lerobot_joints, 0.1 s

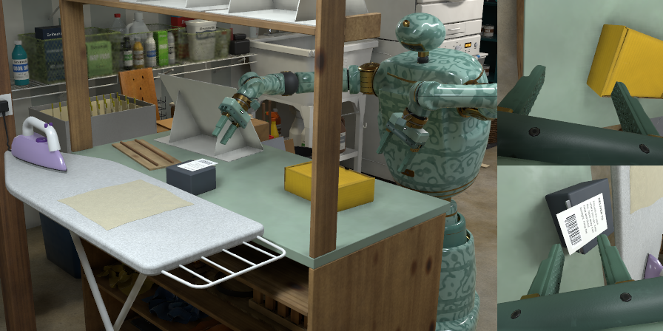R joints 97 44 -74 77 -136 69 -83, 752 -296 973, 70 9 -71, 70 11 70, 40. L joints 133 57 -113 95 -86 84 11, 564 270 1002, 17 -38 -91, 1 -92 38, 78. Torso joints 218. Base. Camera 2065 1554 1614, -58 -75 -31, -79 61 0
{"right_j1.pos": 97.1, "right_j2.pos": 44.1, "right_j3.pos": -74.2, "right_j4.pos": 76.5, "right_j5.pos": -135.5, "right_j6.pos": 69.3, "right_j7.pos": -82.5, "right_grip.pos": 36, "left_j1.pos": 133.0, "left_j2.pos": 57.4, "left_j3.pos": -112.8, "left_j4.pos": 95.3, "left_j5.pos": -85.5, "left_j6.pos": 83.5, "left_j7.pos": 11.0, "left_grip.pos": 71, "t1.pos": 218.2, "forward.pos": 0.0, "left.pos": 0.0, "turn_left.pos": 0.0}

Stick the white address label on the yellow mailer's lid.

{"right_j1.pos": 90.9, "right_j2.pos": 46.9, "right_j3.pos": -72.0, "right_j4.pos": 80.4, "right_j5.pos": -139.1, "right_j6.pos": 59.7, "right_j7.pos": -76.5, "right_grip.pos": 36, "left_j1.pos": 133.0, "left_j2.pos": 57.3, "left_j3.pos": -112.8, "left_j4.pos": 95.2, "left_j5.pos": -85.5, "left_j6.pos": 83.5, "left_j7.pos": 11.0, "left_grip.pos": 71, "t1.pos": 218.1, "forward.pos": 0.1, "left.pos": 0.2, "turn_left.pos": 0.0}
